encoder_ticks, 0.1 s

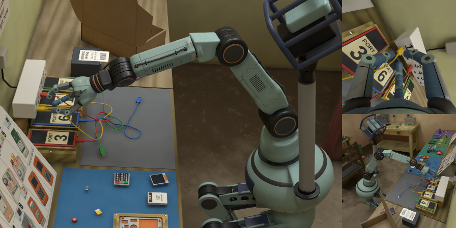R joints -11 19 76 -33 15 94, 766 105 148, 85 4 -52, 30 -85 43, 24, tips 0 -20 146, 18 10 147, -18 10 147. Torso joints 20. Base. Camera 556 1529 1227, -9 -79 -61, -99 5 9
1924,2262,2913,1670,2218,3117,24,0,-20,146,18,10,147,-18,10,147,20,0,0,2048

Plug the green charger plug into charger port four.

1907,2237,2877,1818,2357,2906,50,0,-33,146,28,16,146,-28,16,146,20,0,0,2048
